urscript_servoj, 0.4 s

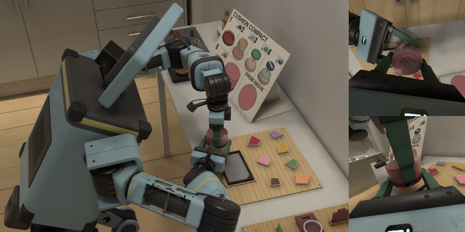R joints -56 133 53 134 126 44 129, 457 -35 79, 57 82 0, 82 -57 -1, 70. L joints 128 7 -82 93 96 -98 -113, 455 -38 109, 0 0 -100, 34 94 0, 71. Torso joints 340. Base. Camera 74 -1259 1196, 15 77 -61, 97 -23 -5
servoj([-0.9765, 2.3233, 0.9320, 2.3345, 2.1915, 0.7621, 2.2545]) # right
rq_move(92) # right
servoj([2.2287, 0.1255, -1.4378, 1.6218, 1.6834, -1.7078, -1.9782]) # left
rq_move(91) # left
set_torso([0.340])
set_base([0.000, 0.000, 0.0000])

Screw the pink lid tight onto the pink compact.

servoj([-0.9908, 2.3228, 0.9309, 2.3293, 2.1735, 0.7636, 2.2641]) # right
rq_move(114) # right
servoj([2.2099, 0.1283, -1.4327, 1.6284, 1.6666, -1.7109, -2.6338]) # left
rq_move(114) # left
set_torso([0.344])
set_base([0.000, 0.000, -0.0001])
